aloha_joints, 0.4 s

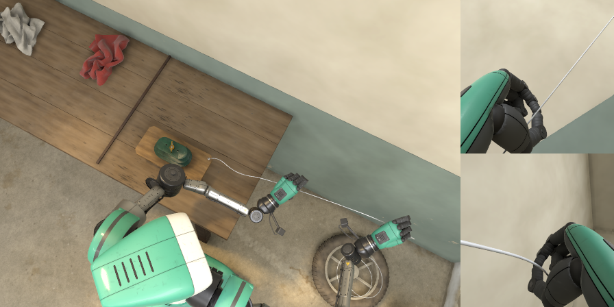R joints 103 93 -112 102 -43 -59 126, 554 -602 338, 79 -57 -24, 19 -14 97, 0, tips 17 40 106, 19 50 107, 6 45 63, -10 43 56, -22 42 51. L joints 76 -3 -98 81 -38 -65 107, 552 -251 225, 83 -38 -41, -37 17 -91, 0, tips 17 -39 106, 19 -51 108, 7 -44 70, -10 -40 62, -21 -39 56. Torso joints 259. Base. Camera -6 -181 1776, 32 14 -94, 46 -89 3
[1.325, -0.055, -1.707, 1.407, -0.666, -1.140, 1.865, 0.00, 0.017, -0.039, 0.106, 0.019, -0.051, 0.108, 0.007, -0.044, 0.070, -0.010, -0.040, 0.062, -0.021, -0.039, 0.056, 1.792, 1.625, -1.946, 1.789, -0.753, -1.024, 2.199, 0.00, 0.017, 0.040, 0.106, 0.019, 0.050, 0.107, 0.006, 0.045, 0.063, -0.010, 0.043, 0.056, -0.022, 0.042, 0.051, 0.259, 0.000, 0.000, 0.000]

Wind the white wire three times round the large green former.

[1.325, -0.056, -1.707, 1.407, -0.666, -1.141, 1.865, 0.00, 0.018, -0.042, 0.105, 0.019, -0.049, 0.107, 0.007, -0.044, 0.068, -0.010, -0.041, 0.061, -0.021, -0.040, 0.055, 1.792, 1.626, -1.946, 1.789, -0.754, -1.023, 2.199, 0.00, 0.018, 0.047, 0.102, 0.021, 0.044, 0.104, 0.006, 0.044, 0.063, -0.010, 0.043, 0.056, -0.021, 0.041, 0.051, 0.259, 0.000, 0.000, 0.000]
